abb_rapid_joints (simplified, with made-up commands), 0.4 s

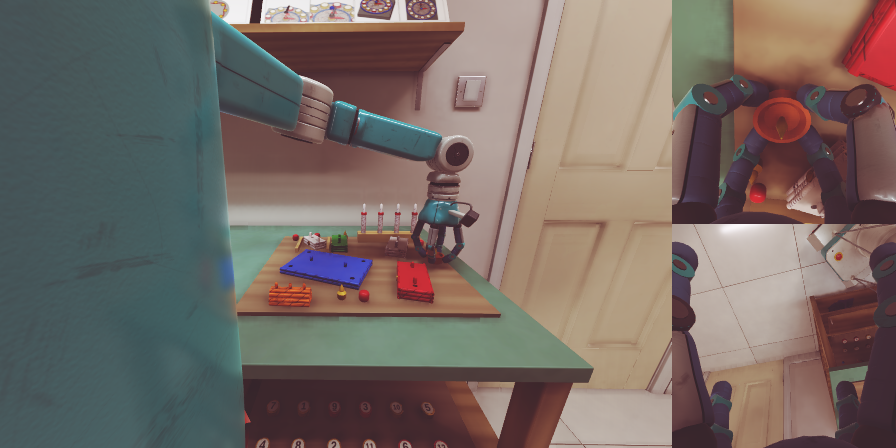R joints 20 146 6 99 -30 102 106, 274 -389 1248, 0 0 -100, 0 100 0, 126, tips 0 -73 123, 72 0 123, 0 72 123, -72 0 123. L joints 75 60 -81 74 93 -75 52, 549 367 833, 0 0 -100, -92 -38 0, 31, tips 0 21 123, 23 0 123, 0 -23 123, -22 0 123. Torso joints 398. Base. Head 60 16. Camera 125 80 1037, 49 83 -28, 86 -51 0
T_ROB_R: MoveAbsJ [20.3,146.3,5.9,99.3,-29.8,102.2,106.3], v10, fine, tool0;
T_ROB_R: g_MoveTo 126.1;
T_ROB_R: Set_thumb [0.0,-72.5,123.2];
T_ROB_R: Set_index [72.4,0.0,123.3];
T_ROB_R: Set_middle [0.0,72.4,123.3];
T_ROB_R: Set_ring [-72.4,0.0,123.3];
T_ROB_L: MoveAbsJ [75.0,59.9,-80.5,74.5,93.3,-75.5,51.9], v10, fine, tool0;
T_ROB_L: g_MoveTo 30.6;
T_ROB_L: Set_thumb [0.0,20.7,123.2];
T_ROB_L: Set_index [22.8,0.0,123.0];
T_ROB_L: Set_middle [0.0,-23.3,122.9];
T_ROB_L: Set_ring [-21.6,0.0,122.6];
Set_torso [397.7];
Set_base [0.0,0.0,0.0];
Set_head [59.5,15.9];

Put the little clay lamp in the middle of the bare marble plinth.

T_ROB_R: MoveAbsJ [20.3,146.4,5.9,99.4,-29.7,102.2,106.4], v10, fine, tool0;
T_ROB_L: MoveAbsJ [75.7,71.6,-81.2,87.1,95.3,-75.7,53.0], v200, fine, tool0;
T_ROB_L: g_MoveTo 15.7;
T_ROB_L: Set_thumb [0.0,13.1,120.4];
T_ROB_L: Set_index [13.5,0.0,119.9];
T_ROB_L: Set_middle [0.0,-12.8,119.1];
T_ROB_L: Set_ring [-13.9,0.0,119.9];
Set_base [0.1,0.0,0.0];
Set_head [59.4,16.0];
